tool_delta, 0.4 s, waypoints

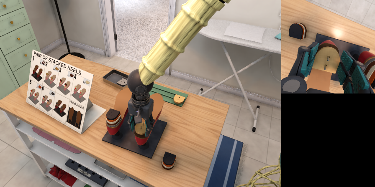R -5 669 546, 0 100 1, -91 0 41, 55. Base. Camera 1693, -1 67 74, 100 1 0

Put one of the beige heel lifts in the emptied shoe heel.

R501500520500500500511 B500500500
